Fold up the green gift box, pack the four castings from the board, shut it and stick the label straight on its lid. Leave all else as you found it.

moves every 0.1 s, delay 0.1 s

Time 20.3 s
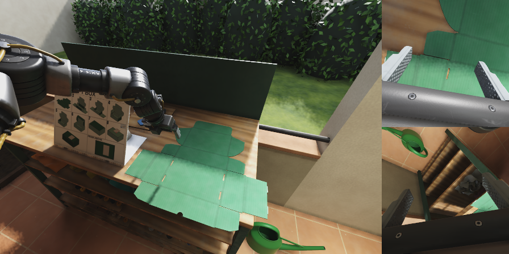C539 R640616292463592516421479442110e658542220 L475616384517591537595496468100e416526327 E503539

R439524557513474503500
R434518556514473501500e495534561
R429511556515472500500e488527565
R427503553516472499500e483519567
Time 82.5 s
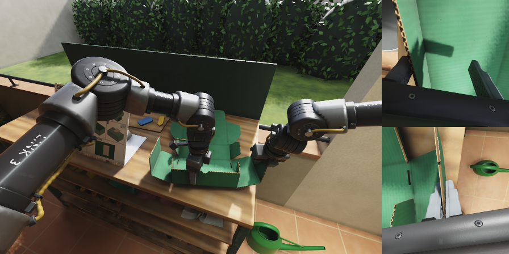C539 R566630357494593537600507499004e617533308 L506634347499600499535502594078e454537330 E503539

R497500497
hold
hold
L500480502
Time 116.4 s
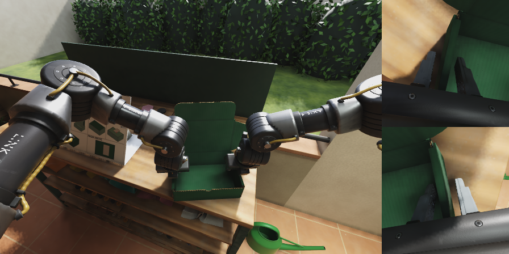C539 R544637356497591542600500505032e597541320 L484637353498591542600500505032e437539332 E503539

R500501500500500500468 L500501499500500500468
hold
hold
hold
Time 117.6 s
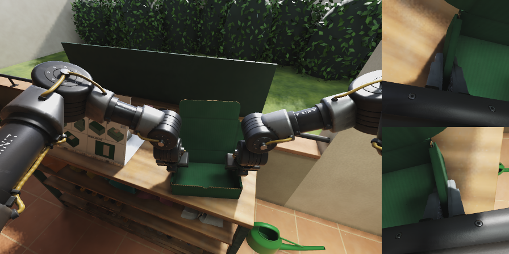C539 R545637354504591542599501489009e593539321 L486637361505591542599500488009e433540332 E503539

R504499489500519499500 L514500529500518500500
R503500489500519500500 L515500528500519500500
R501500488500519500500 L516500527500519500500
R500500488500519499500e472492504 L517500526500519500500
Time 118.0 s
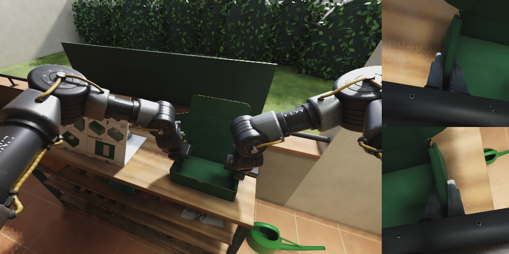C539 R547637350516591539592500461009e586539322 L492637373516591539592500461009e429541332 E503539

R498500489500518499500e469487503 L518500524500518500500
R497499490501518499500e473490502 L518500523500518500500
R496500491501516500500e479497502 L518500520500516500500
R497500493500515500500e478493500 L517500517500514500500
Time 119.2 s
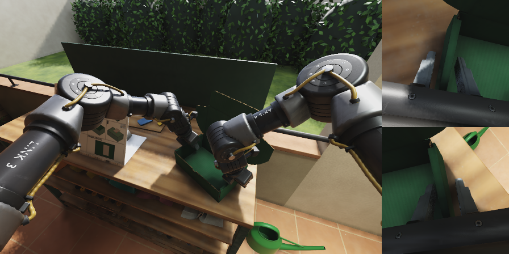C539 R545638343531591528567500426032e567534324 L505638388532591528567500426032e439546333 E503539

R500490500 L499489500
R500470500 L500468500
R498453497500500500528e502456488 L497451498500499500540e493463495
R495447491500500501500e497446482 L491446494499496501540
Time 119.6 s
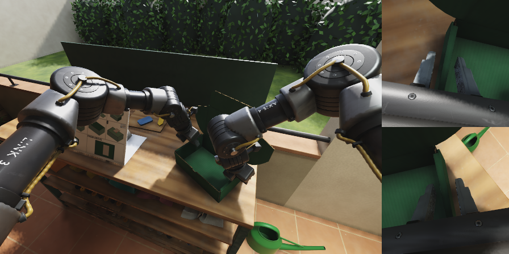C539 R545630343531591528567500426032e568530323 L505630388532591528567500426032e439543332 E503539

R491449484499500501500e494446479 L482448489498493501540
R486454478498500502500e495453479 L474453486496489501540
R485456475497500502500e499460479 L468457484495486502527
R489455476496500503500e506463477 L466460482495485502500
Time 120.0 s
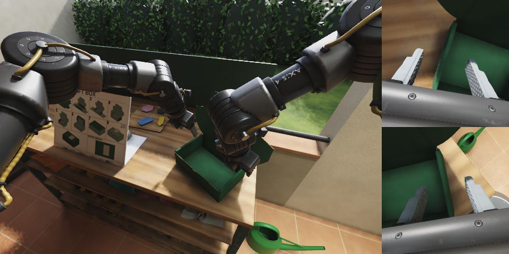C539 R541610337529592527567501426060e567509315 L496609384527592529575498434075e432526329 E503539

R495452479496500503500 L464462480495485502500
R501450484497500503500e517460469 L461466478495485502500
R504449487497500503500e517458463 L457472477494485503500
R504448489497501503500e519463462 L453478477494485503500
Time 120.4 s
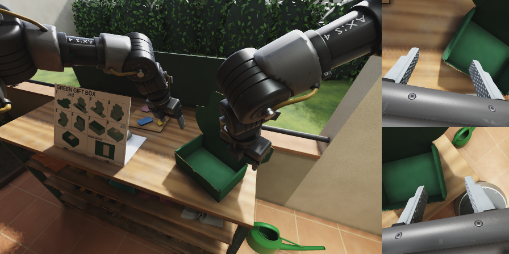C539 R539590329525594524567500426060e571493304 L481594375519594528588497452080e420514323 E503539

R504457491497500502500e517474470 L450482476495485502500
R502477496498500501500 L450485475495485502500
L451485476494485502500
L451485477494485502500
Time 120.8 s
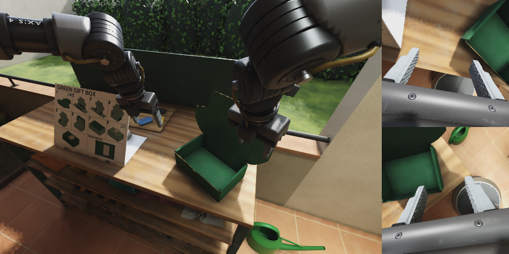C539 R541576326523595521567500426060e577482293 L461586366510596524596497472080e406507316 E503539

L450485476494485502500
L450485474495486503500e470489475
L451484474495486503500e474485472
L450484474495485502500e476483469
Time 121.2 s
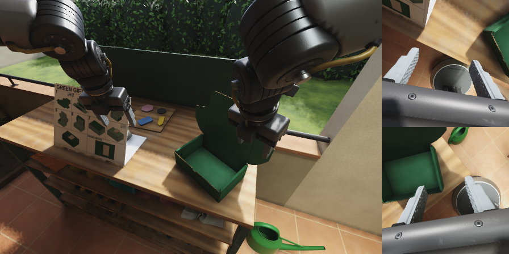C539 R541576326523595520567500426060e577482292 L441580355503598519600498492080e392503306 E503539

L460487479495487502500e481489475
L479494489e491495488
L494499497
hold
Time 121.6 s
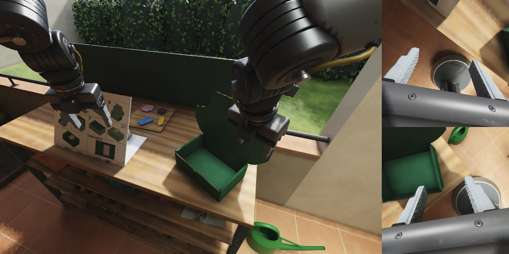C539 R541576326523595521567500426060e577482293 L428576349499599514600500507080e384498297 E503539

hold
hold
hold
L499500500
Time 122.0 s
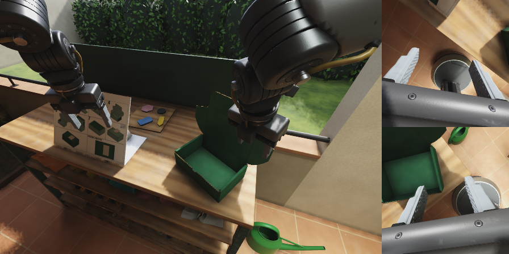C539 R540576326523595520567500426060e577482293 L427576349499599514600500507080e384498296 E503539

R500498500 L499499500
hold
hold
hold
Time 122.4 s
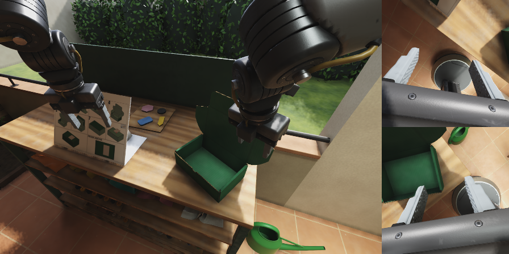C539 R540576326523595520567500426060e577482292 L427576349499599514600500507080e384498296 E503539

hold
R500496500e500496500 L500495500e500496500
R500488500e500488500 L500488500e500488500
R500479500e500480499 L500479500e500480500
R500475499e501476499 L500475499e500476499
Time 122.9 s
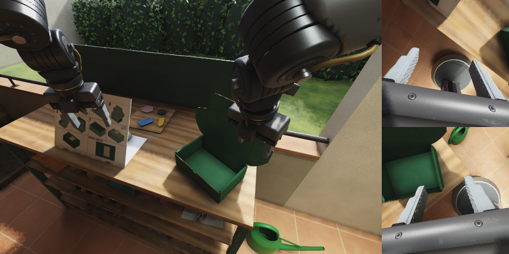C539 R540575326523595520567500426060e577483292 L427575348499599514600500507080e384499296 E503539

R500475499e501477499 L500475499e501476499
R500478500e500479500 L500478500e500479500
R500485501e500483502 L500485501e499483502
hold
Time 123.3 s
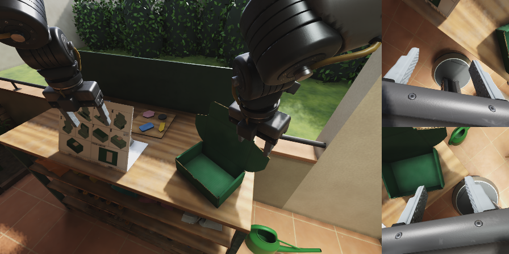C539 R540575326523595521567500426060e577482292 L427574349499599514600500506080e384499296 E503539

hold
hold
hold
R500499499
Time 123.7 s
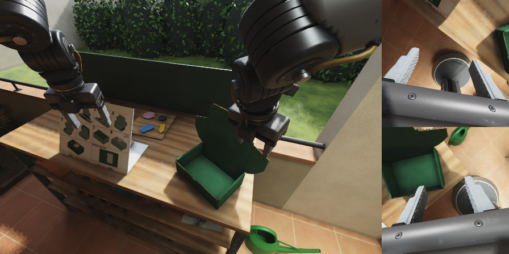C539 R540576326523595520567500426060e577482292 L427576349499599514600500507080e384498296 E503539

hold
B500500503
B500500510
B500500519
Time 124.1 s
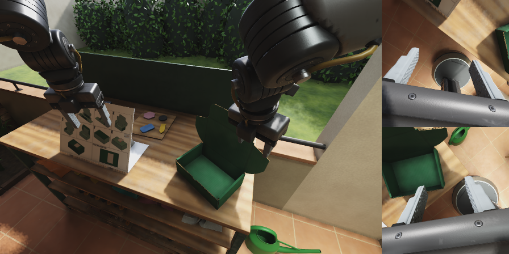C539 R540576326523595520567500426060e577482292 L427575349499599514600500507080e384498296 E503539

B500500529
L498500499 B500500537
R498499500 B500500545
L499500499 B500500553
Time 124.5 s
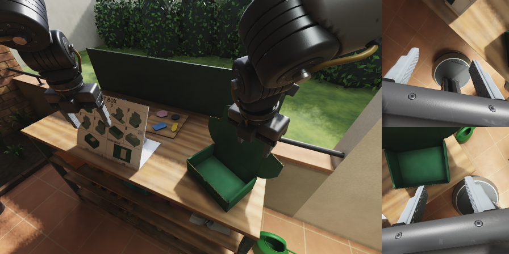C539 R540576326523595520567500426060e578482291 L427575349499599514600500507080e386498298 E503539

B500500559
L499499499 B500500566
R499500499 B500500571
B500500574
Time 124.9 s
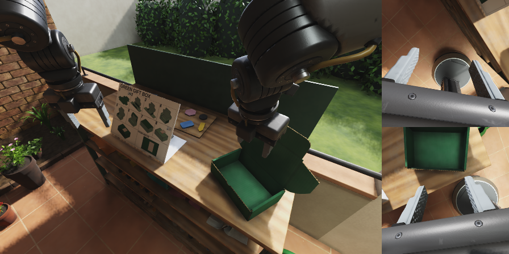C539 R540576326523595520567500426060e578482290 L427575348499599514600500507080e386498299 E503539

B500500578
L500500499500499500500 B500500580
L500500499 B500500582
B500500582
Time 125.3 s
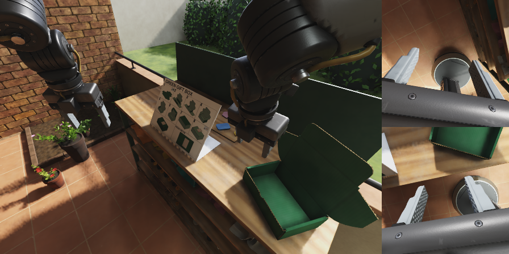C539 R540576326523595520567500426060e579482290 L427575348499599514600500507080e386498299 E503539

B500500580
B500500579
B500500576
B500500571
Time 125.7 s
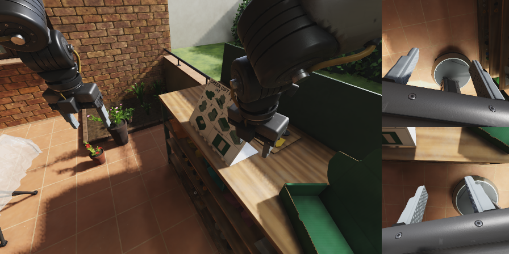C539 R540576326523595520567500426060e579482290 L427575348499599514600500507080e386498299 E503539

B500500566
B500500562
B500500554
L501499500 B500500547
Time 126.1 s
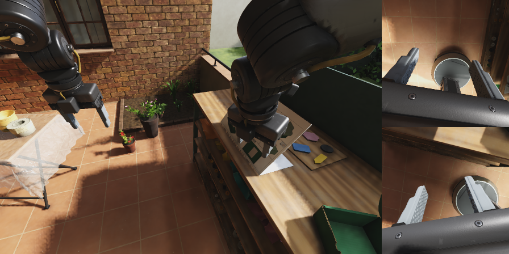C539 R540576326523595520567500426060e578482291 L427575348499599514600500507080e386498298 E503539

L502499500 B500500540
B500500531
R502500500 L502500500 B500500522
L502500501500501500500 B500500513
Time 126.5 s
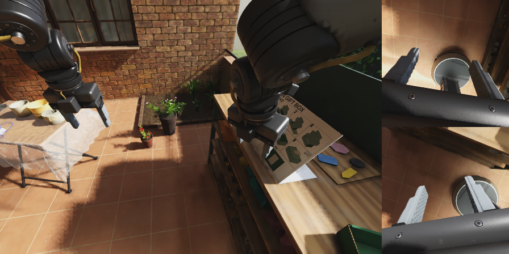C539 R540576326523595520567500426060e577482292 L427575348499599514600500507080e385498297 E503539

R502500500 L502500501 B501500505
B507500500
R501500500 B517500499
B528500500
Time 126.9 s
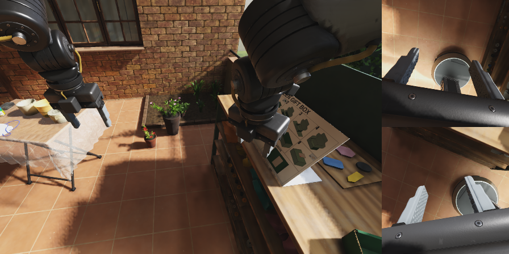C538 R540575326523595521567500426060e577482293 L427575349499599514600500506080e384498296 E503539

B537500500
B546500500
B553500500
B559500500
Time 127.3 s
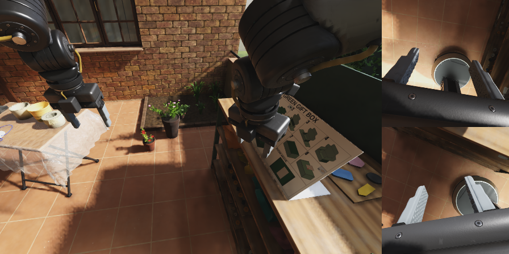C539 R540576326523595521567500426060e577482289 L427575349499599514600500507080e384498293 E503539

B563500500
B566500500
B567500500
B567500501
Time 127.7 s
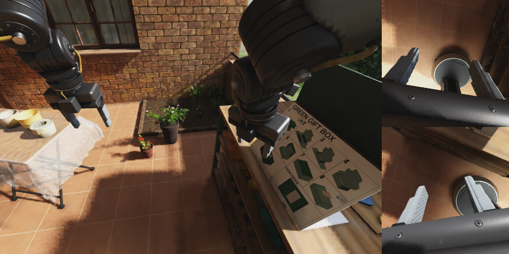C539 R540576326523595520567500426060e577482289 L427575349499599514600500507080e384498293 E503539

B565500501
B559500500
B553500500
B545500500
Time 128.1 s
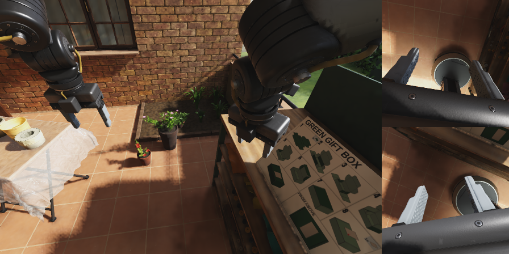C539 R540576326523595520567499426060e577482288 L427576348499599514600500507080e384498292 E503539

B537500500
B528500500
B518500500
hold
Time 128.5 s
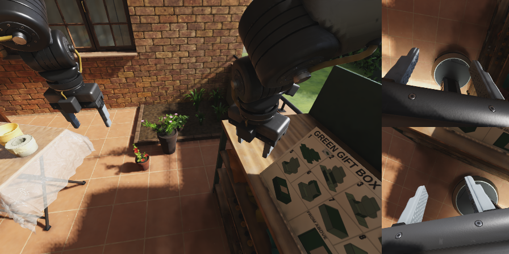C539 R540576326523595520567499426060e577482290 L427576348499599514600500507080e384498294 E503539

B501500497
B499500492
B499500486
B500500480
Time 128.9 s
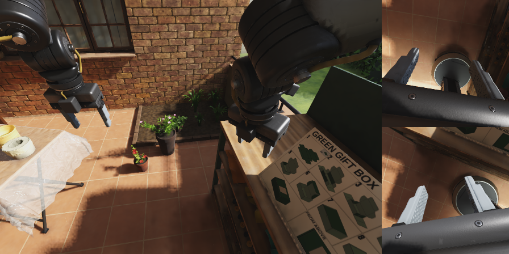C539 R540575326523595521567500426060e577482293 L427575349499599514600500507080e384498296 E503539

R502501502 L502501503 B500500474
B500500468
B500500463
B500500458
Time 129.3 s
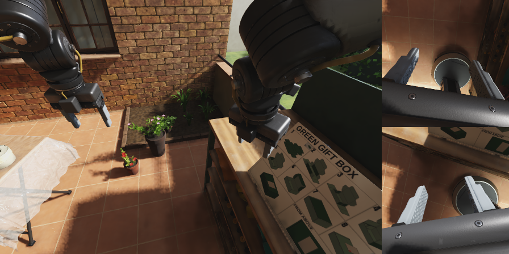C539 R541576326523595520567499426060e576482293 L427576349499599514600500507080e383498294 E503539

B500500454
B500500449
L501500501 B500500444
B500500439
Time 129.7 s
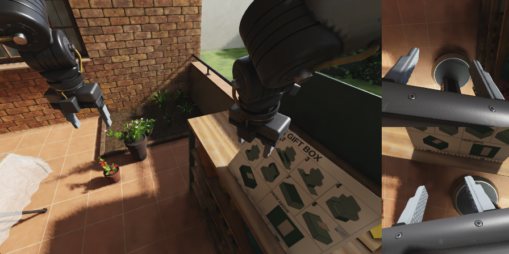C539 R541576326523595520567500426060e576482294 L427575349499599514600500507080e383498294 E503539

R502500499 B500500436
B500500431
B500500428
L501500500 B500500426
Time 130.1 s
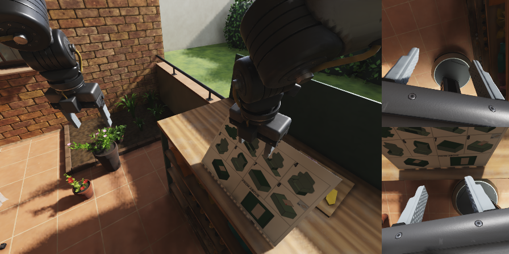C539 R541576326523595520567500426060e575482294 L428575349499599514600500507080e382498293 E503539

B500500424
B500500421
B500500418
B500500416
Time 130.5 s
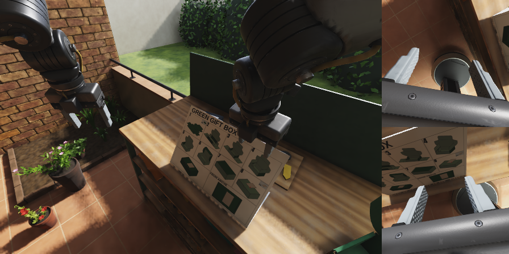C539 R541576326523595520567500426060e575482294 L428575349499599514600500507080e382498293 E503539

B500500415
L501499500 B500500414
B500500414
B500500413
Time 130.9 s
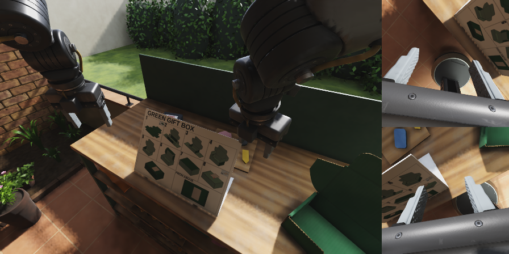C539 R541576326523595520567500426060e575482294 L428575349499599514600500507080e382498292 E503539

B500500414
B500500414
B500500415
B500500418
